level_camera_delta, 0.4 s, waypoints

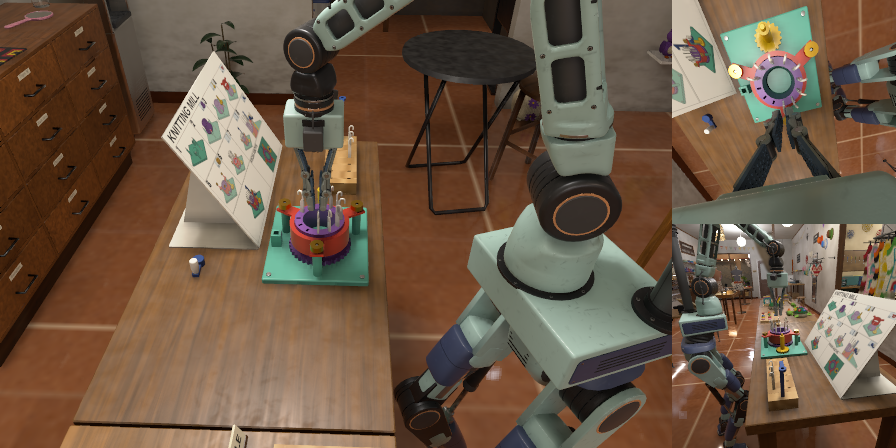R -32 547 748, 0 100 0, 100 0 -2, 8. Base. Camera 1573, 0 63 78, 100 0 0

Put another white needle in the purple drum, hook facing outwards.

R513482562500470500506
